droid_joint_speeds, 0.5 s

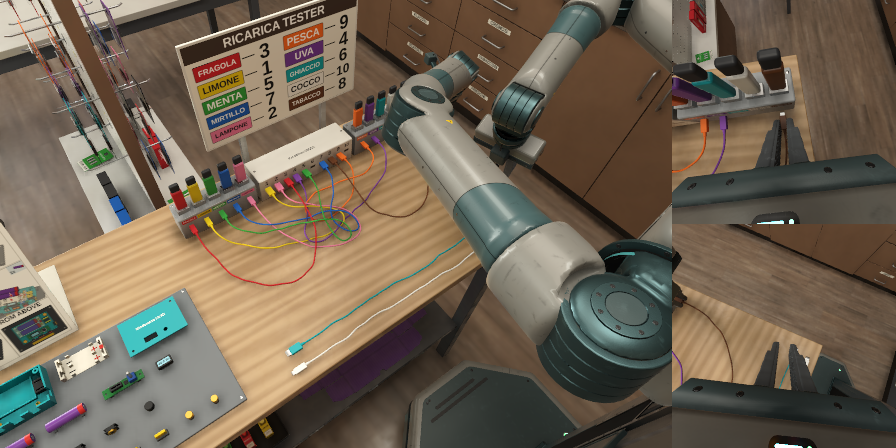R joints 98 20 -108 128 -94 96 1, 452 -136 140, 11 -37 -92, -96 -29 -1, 19. L joints 85 -10 -108 56 -109 65 -104, 754 -145 48, 40 1 -92, 2 -100 -1, 11. Torso joints 799. Base. Camera 83 579 876, 49 -34 -80, -56 -83 1

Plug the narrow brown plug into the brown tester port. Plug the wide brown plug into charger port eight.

[0.00, 0.00, 0.00, 0.00, 0.00, 0.00, 0.00, 0.85, 0.00, -0.03, 0.02, -0.08, 0.03, 0.00, -0.06, 1.00, 0.000, 0.000, 0.000, 0.000]
